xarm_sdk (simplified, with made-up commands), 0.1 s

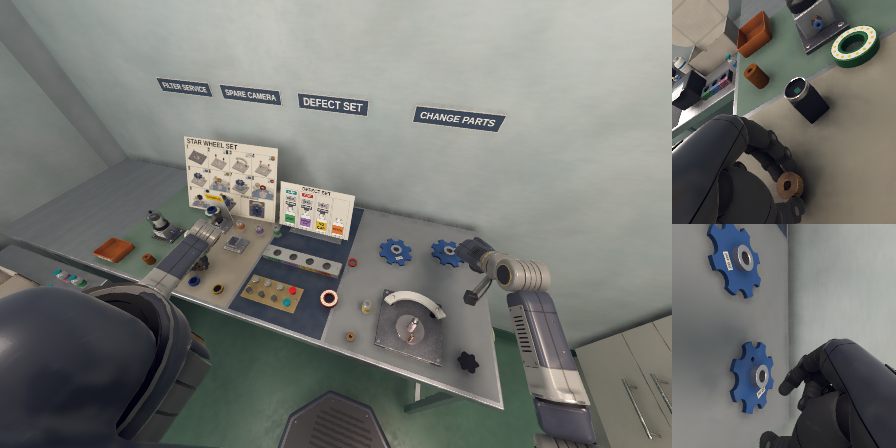R 602 -243 992, 42 -38 -82, 67 74 0, 24, tips 15 20 124, 16 73 126, 6 44 74, -10 40 66, -21 39 59. L 369 616 897, 0 2 -100, 22 -98 -2, 21, tips 15 -29 124, 24 -66 125, 6 -65 125, -9 -40 66, -21 -39 59. Base. Camera 109 26 1575, 65 21 -73, 31 -95 0
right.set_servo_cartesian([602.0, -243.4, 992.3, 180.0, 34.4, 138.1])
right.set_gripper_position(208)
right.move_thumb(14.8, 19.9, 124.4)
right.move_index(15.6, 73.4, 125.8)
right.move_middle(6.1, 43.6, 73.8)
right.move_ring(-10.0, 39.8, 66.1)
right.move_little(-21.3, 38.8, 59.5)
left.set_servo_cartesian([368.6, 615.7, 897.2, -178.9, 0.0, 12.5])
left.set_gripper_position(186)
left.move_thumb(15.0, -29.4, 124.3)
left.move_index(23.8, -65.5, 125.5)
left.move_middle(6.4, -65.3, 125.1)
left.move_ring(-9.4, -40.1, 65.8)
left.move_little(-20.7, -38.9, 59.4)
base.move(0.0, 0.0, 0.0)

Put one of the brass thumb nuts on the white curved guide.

right.set_gripper_position(211)
right.move_thumb(14.7, 20.1, 124.4)
right.move_index(15.4, 73.3, 125.8)
right.move_middle(6.0, 43.9, 73.7)
right.move_ring(-10.1, 39.9, 65.8)
right.move_little(-21.0, 38.9, 58.6)
left.set_servo_cartesian([368.5, 615.7, 897.1, -178.9, 0.0, 12.5])
left.set_gripper_position(28)
left.move_thumb(16.6, -44.5, 119.7)
left.move_index(22.8, -57.9, 123.4)
left.move_middle(5.9, -58.7, 122.6)
left.move_ring(-9.7, -40.0, 63.2)
left.move_little(-21.0, -38.9, 57.3)
base.move(0.1, 0.1, 0.0)
